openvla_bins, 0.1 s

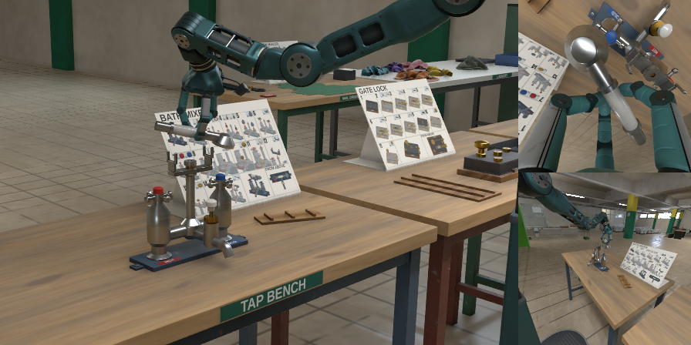R -149 -97 1813, -19 94 28, -65 9 -75, 12, tips 0 -7 146, 27 16 152, -4 2 150. Base. Camera 1465, 1 -97 -24

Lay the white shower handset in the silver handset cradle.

127 128 120 128 115 119 27 128 128 128 128 128 128 128 128 128 128 128 128
